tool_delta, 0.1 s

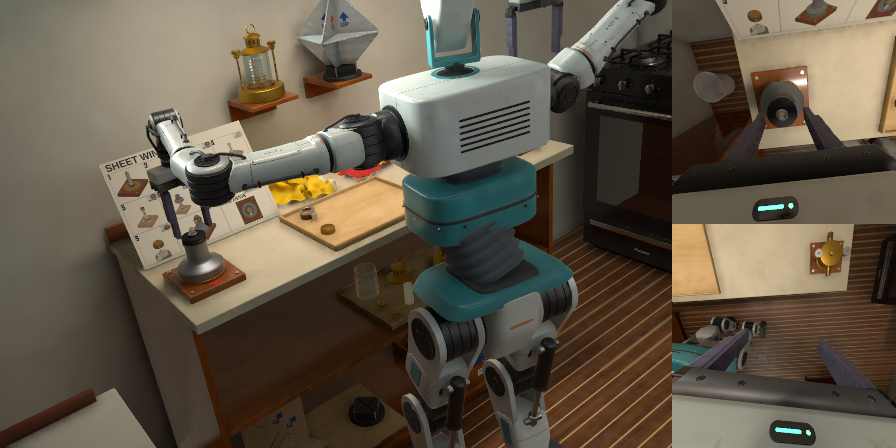R 472 431 1769, 0 100 0, 91 0 41, 128. L -435 651 1420, 0 100 1, 79 -1 62, 71. Base. Camera 1648, -6 44 90, 99 13 0

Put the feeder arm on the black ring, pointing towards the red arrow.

R500500500 L507533471500500500500 B500500500
